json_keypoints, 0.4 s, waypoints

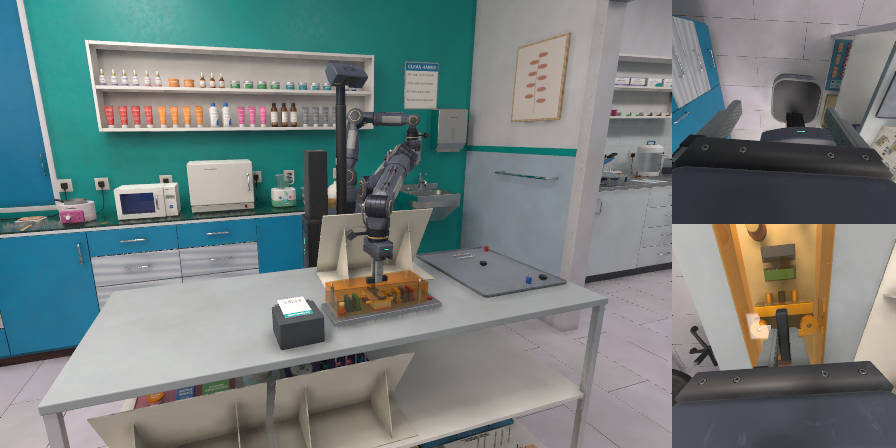R -129 -737 107, -1 0 -100, -8 100 0, 14. L 419 151 385, 0 0 -100, 0 -100 0, 110. Base. Camera -527 -1747 537, 25 94 -23, 97 -26 -1
{"right": {"points": [-127.6, -736.8, 226.9, -127.2, -753.3, 106.8, -129.9, -719.7, 106.9]}, "left": {"points": [418.8, 150.7, 504.9, 418.6, 85.9, 384.8, 418.6, 215.9, 385.0]}, "base": [0.0, 0.0, 0.000]}

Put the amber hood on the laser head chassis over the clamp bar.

{"right": {"points": [-127.7, -736.8, 222.3, -127.5, -750.3, 102.3, -129.7, -722.9, 102.4]}, "left": {"points": [418.7, 151.0, 504.9, 418.6, 86.0, 384.8, 418.6, 216.0, 384.9]}, "base": [0.2, 0.0, 0.000]}
